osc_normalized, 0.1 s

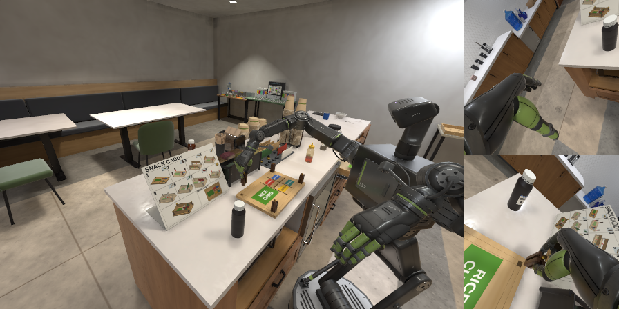R 567 -313 346, 2 -3 -100, 76 65 0, 9, tips 16 29 124, 16 61 125, 7 45 63, -10 43 56, -22 42 51. L 420 289 502, 0 1 -100, -100 1 0, 96, tips 15 12 123, 21 -106 124, 4 -106 125, -13 -107 122, -28 -104 102. Base. Camera 781 562 888, -15 -89 -43, -99 15 4

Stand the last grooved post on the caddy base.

[0.005, 0.005, -0.067, 0.002, 0.003, 0.007, 1.00, 0.000, 0.000, 0.000, 0.000, 0.000, 0.000, 0.000, 0.000, 0.000, 0.000, 0.000, 0.000, 0.000, 0.000, 0.000, 0.000, 0.000, 0.000, 0.000, 0.000, 0.000, -1.00, 0.000, 0.000, 0.000, 0.000, 0.000, 0.000, 0.000, 0.000, 0.000, 0.000, 0.000, 0.000, 0.000, 0.000, 0.000, 0.000, 0.000, 0.000]
